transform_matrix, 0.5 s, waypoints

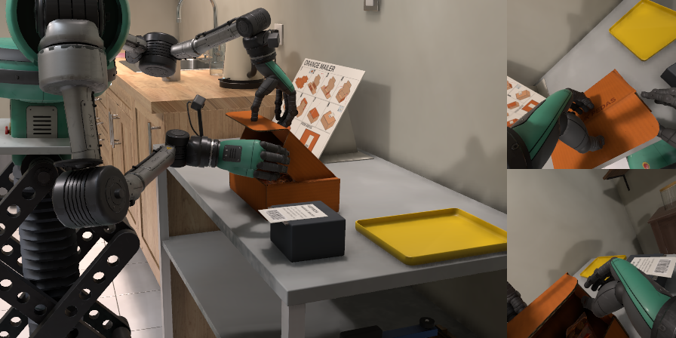R 454 -77 914, 90 31 -31, 37 -91 17, 15, tips 16 27 124, 22 57 127, 5 58 123, -12 61 121, -28 57 110. L 473 38 970, -34 0 -94, -94 -1 34, 59, tips 15 -11 124, 21 -84 126, 4 -85 125, -12 -87 122, -26 -85 110. Base. Camera -42 -1318 1249, 32 91 -26, 94 -33 0
right matrix: 0.226 0.370 0.901 0.454 0.270 -0.913 0.307 -0.077 0.936 0.174 -0.306 0.914; gripper: 0.015; thumb: 0.016 0.027 0.124; index: 0.022 0.057 0.127; middle: 0.005 0.058 0.123; ring: -0.012 0.061 0.121; little: -0.028 0.057 0.110
left matrix: 0.005 -0.942 -0.336 0.473 -1.000 -0.007 0.004 0.038 -0.006 0.336 -0.942 0.970; gripper: 0.059; thumb: 0.015 -0.011 0.124; index: 0.021 -0.084 0.126; middle: 0.004 -0.085 0.125; ring: -0.012 -0.087 0.122; little: -0.026 -0.085 0.110
base: 0.000 0.000 0.000

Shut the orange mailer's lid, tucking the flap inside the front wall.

right matrix: 0.245 0.505 0.828 0.458 0.410 -0.828 0.383 -0.131 0.879 0.245 -0.410 0.925; gripper: 0.022; thumb: 0.015 0.031 0.124; index: 0.021 0.067 0.125; middle: 0.004 0.064 0.125; ring: -0.012 0.064 0.121; little: -0.028 0.064 0.110
left matrix: 0.005 -0.942 -0.336 0.473 -1.000 -0.007 0.004 0.038 -0.007 0.336 -0.942 0.970; gripper: 0.064; thumb: 0.015 -0.006 0.125; index: 0.021 -0.086 0.126; middle: 0.004 -0.087 0.125; little: -0.027 -0.087 0.109
